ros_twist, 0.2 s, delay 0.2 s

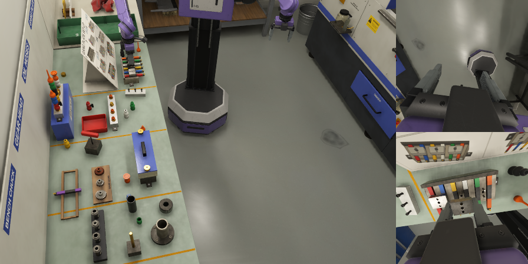R 507 -397 97, 0 0 -100, -95 -32 0, 47. L 380 431 246, 0 0 -100, 0 -100 0, 94. Base. Camera 2054 46 1351, -64 -1 -76, -8 99 6

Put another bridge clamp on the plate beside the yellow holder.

right_twist: {linear: {x: 0.003, y: -0.002, z: -0.043}, angular: {x: 0.00, y: 0.00, z: 0.00}}
right_gripper: {position: 0.037}
left_twist: {linear: {x: 0.000, y: 0.000, z: 0.000}, angular: {x: 0.00, y: 0.00, z: 0.00}}
left_gripper: {position: 0.094}
cmd_vel: {linear: {x: 0.000, y: 0.000}, angular: {z: 0.00}}
